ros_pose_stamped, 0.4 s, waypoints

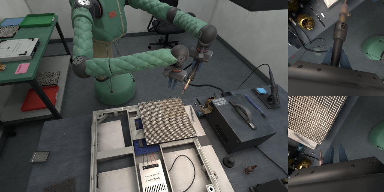R 874 -393 126, 0 -5 -100, -100 4 0, 16. L 945 -227 184, 0 1 -100, -100 4 0, 24. Camera 1058 -1005 727, -35 57 -74, 84 54 2
right_pose: {position: {x: 0.8739, y: -0.3930, z: 0.1259}, orientation: {x: 0.694, y: -0.720, z: 0.017, w: 0.017}}
right_gripper: {position: 0.0158}
left_pose: {position: {x: 0.9446, y: -0.2272, z: 0.1844}, orientation: {x: -0.694, y: 0.720, z: 0.003, w: 0.004}}
left_gripper: {position: 0.0239}

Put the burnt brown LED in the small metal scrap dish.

right_pose: {position: {x: 0.9372, y: -0.3928, z: 0.1053}, orientation: {x: 0.698, y: -0.715, z: -0.026, w: -0.021}}
left_pose: {position: {x: 0.9456, y: -0.2271, z: 0.1841}, orientation: {x: -0.693, y: 0.720, z: 0.004, w: 0.004}}
left_gripper: {position: 0.0000}
